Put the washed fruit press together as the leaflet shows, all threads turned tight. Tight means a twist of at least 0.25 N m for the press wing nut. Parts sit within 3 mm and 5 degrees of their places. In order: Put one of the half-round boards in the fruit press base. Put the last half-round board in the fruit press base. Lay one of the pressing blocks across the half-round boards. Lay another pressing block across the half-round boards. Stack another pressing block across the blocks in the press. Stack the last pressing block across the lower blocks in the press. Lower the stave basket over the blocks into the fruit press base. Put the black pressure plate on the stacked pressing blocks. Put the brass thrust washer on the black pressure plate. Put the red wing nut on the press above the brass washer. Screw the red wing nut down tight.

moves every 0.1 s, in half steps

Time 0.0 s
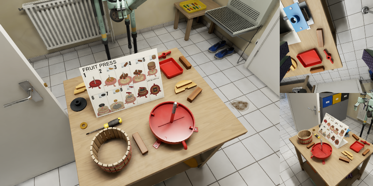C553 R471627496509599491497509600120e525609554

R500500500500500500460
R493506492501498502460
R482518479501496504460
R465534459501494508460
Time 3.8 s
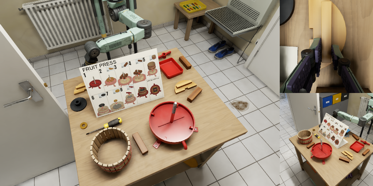C553 R410702429468594487462500593018e501652492

R500468500
R503438501
R505412503e498456507
R512396504e499448511
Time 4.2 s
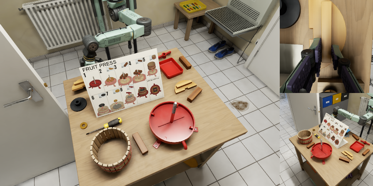C553 R411690430468594487462500593018e501646492

R518388504e497448511
R530386507e504450518
R539390510500502500500e510452522
R549392509e510454524
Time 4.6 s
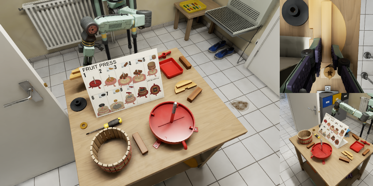C553 R417665431468594487463500593018e501635496

R554398505500502500500e508458523
R559400493500502500500e500460519
R559400482500502500500e487460511
R561404469500502500500e473460503
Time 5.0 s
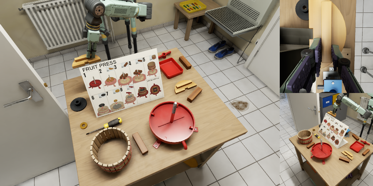C553 R430643430468594488464500593018e501626500

R559414461500502500500e463462496
R552426459500502500500e456464494
R542438463
R530458471
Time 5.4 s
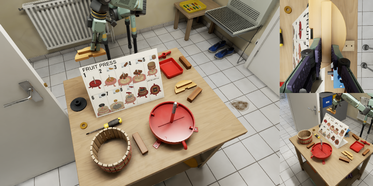C553 R441626422467594489466499594018e492618498

R518476479
R509490489
hold
hold
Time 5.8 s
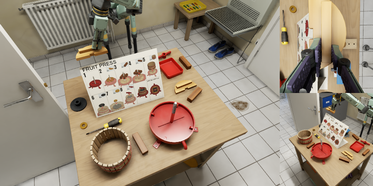C553 R443623420467594489466500594018e488616497

hold
B503502500
B510506502
B521512504
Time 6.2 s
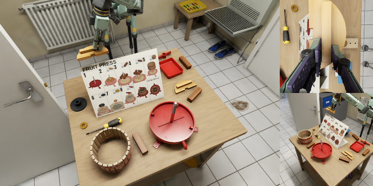C553 R446623418468594488465500594018e490616496

B532519506
R503502497 B542525508
B548529509
B553532510
